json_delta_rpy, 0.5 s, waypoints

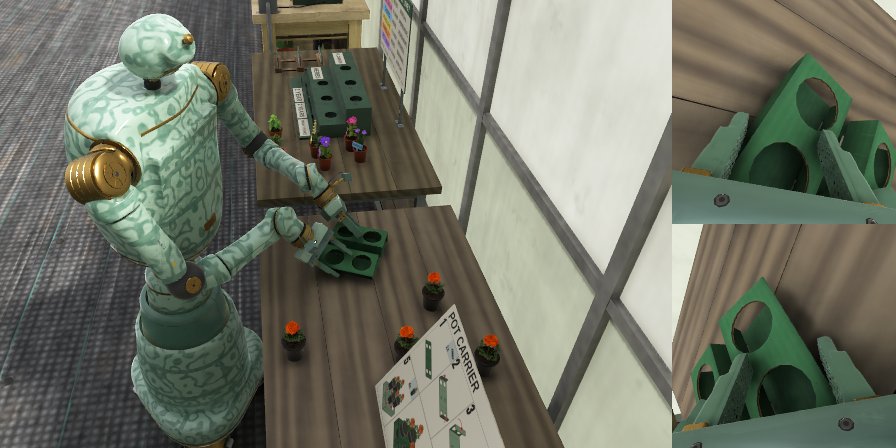R 494 75 840, 74 19 -65, -29 -78 -56, 60. L 494 223 842, 72 -3 -70, 34 -85 39, 63. Base. Camera 831 -1030 1919, -24 74 -63, 95 31 1

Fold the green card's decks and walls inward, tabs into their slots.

{"right": {"position": {"x": 0.3, "y": 0.3, "z": -0.5}}, "left": {"position": {"x": 1.2, "y": -0.9, "z": -8.5}, "rotation": {"roll": -0.2, "pitch": 0.0, "yaw": 0.0}}, "base": {"forward": 0.2, "left": 0.0, "turn_left": 0.0}}
